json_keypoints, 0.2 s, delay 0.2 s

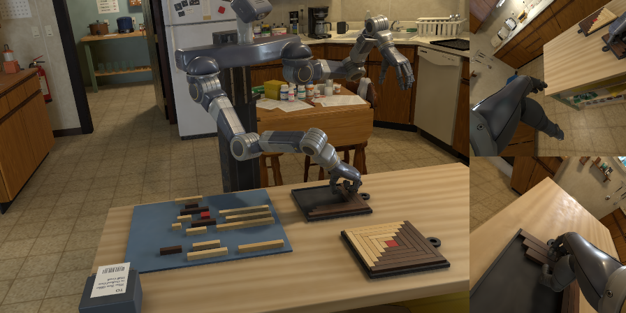R 609 49 19, -5 1 -100, 32 95 0, 10, tips 18 29 107, 18 64 108, 6 43 67, -10 41 60, -22 40 54. L 393 432 284, 0 0 -100, -100 0 0, 96, tips 15 12 123, 21 -106 124, 4 -106 125, -13 -107 122, -28 -104 102. Base. Camera 1614 -761 696, -85 36 -38, 42 90 -8
{"right": {"points": [615.2, 47.1, 138.7, 604.4, 34.6, 18.9, 613.9, 63.1, 18.8], "thumb": [18.1, 28.5, 106.9], "index": [18.0, 63.7, 107.9], "middle": [6.3, 43.4, 66.6], "ring": [-10.1, 41.1, 60.2], "little": [-21.7, 40.5, 53.9]}, "left": {"points": [392.9, 432.6, 404.0, 334.5, 432.4, 284.2, 450.5, 432.3, 283.8], "thumb": [15.1, 12.0, 123.1], "index": [21.1, -105.7, 124.2], "middle": [4.0, -106.2, 125.3], "ring": [-12.5, -106.9, 121.5], "little": [-28.1, -104.4, 102.2]}, "base": [0.0, 0.0, 0.000]}

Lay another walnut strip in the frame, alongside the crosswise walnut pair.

{"right": {"points": [608.0, 27.7, 152.8, 596.0, 15.4, 33.1, 607.6, 43.7, 32.9], "thumb": [18.1, 29.1, 107.1], "index": [17.9, 65.7, 108.8], "middle": [6.3, 43.4, 70.1], "ring": [-10.1, 40.1, 62.2], "little": [-21.7, 40.5, 55.8]}, "left": {"points": [393.2, 432.9, 403.9, 334.8, 432.5, 284.1, 450.8, 432.5, 283.7]}, "base": [0.0, 0.1, 0.000]}
